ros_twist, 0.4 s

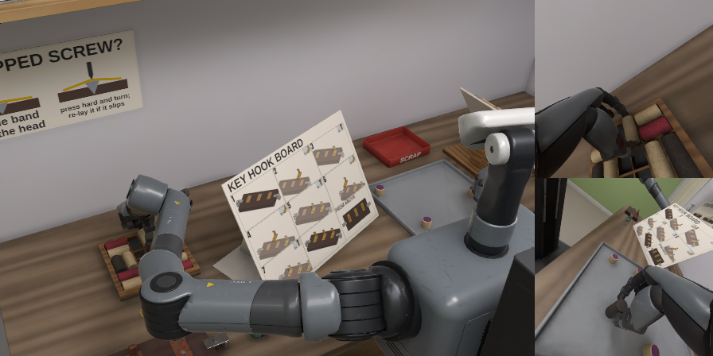R 397 -414 812, -1 0 -100, 14 99 0, 12, tips 17 26 124, 25 65 125, 6 44 74, -13 40 67. L 683 410 800, -1 -1 -100, -99 -17 2, 29, tips 17 -15 124, 26 -76 125, 6 -45 64, -14 -43 57. Base. Camera -441 627 1793, 72 -35 -60, -43 -90 1

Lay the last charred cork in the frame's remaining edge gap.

right_twist: {linear: {x: 0.000, y: 0.000, z: 0.000}, angular: {x: 0.00, y: 0.00, z: 0.00}}
right_gripper: {position: 0.000}
right_thumb: {thumb_x: 0.001, thumb_y: 0.012, thumb_z: -0.004}
right_index: {index_x: -0.001, index_y: -0.016, index_z: -0.006}
right_middle: {middle_x: 0.000, middle_y: 0.000, middle_z: -0.005}
right_ring: {ring_x: 0.001, ring_y: 0.000, ring_z: -0.003}
left_twist: {linear: {x: -0.001, y: 0.001, z: 0.014}, angular: {x: 0.00, y: 0.00, z: 0.00}}
left_gripper: {position: 0.033}
left_thumb: {thumb_x: -0.003, thumb_y: 0.015, thumb_z: 0.000}
left_index: {index_x: 0.000, index_y: -0.015, index_z: 0.001}
left_middle: {middle_x: 0.000, middle_y: 0.000, middle_z: 0.000}
left_ring: {ring_x: 0.000, ring_y: 0.000, ring_z: 0.000}
cmd_vel: {linear: {x: 0.000, y: 0.000}, angular: {z: 0.000}}
